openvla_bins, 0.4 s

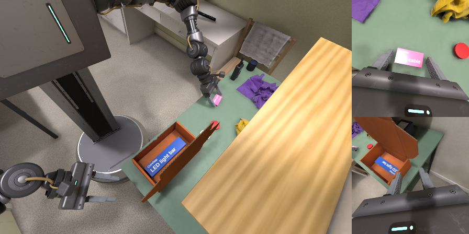R -187 213 481, 75 34 57, 0 86 -52, 45. L 225 -102 895, 52 69 51, -50 73 -47, 88. Base. Camera 720, 6 -51 -86

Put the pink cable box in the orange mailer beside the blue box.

128 128 128 128 128 128 105 128 128 128 128 128 128 152 128 128 128
